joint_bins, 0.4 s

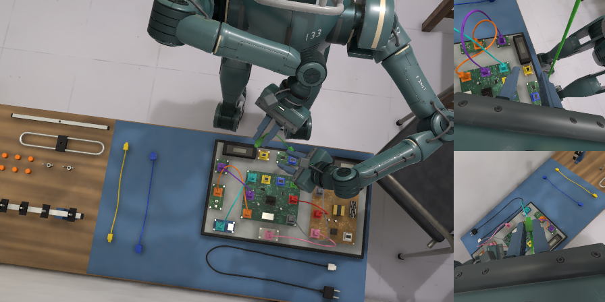R joints 143 8 -101 102 -78 99 -64, 407 -33 392, 60 -36 -72, -53 -85 -2, 13. L joints 80 42 -76 99 123 -76 116, 407 55 181, -32 -63 -70, -89 46 -1, 34. Torso joints 316. Base. Camera 666 -87 1420, -21 -2 -98, -14 99 1

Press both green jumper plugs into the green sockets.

131 125 130 121 128 131 120 0 123 125 125 132 124 131 124 78 128 128 128 128
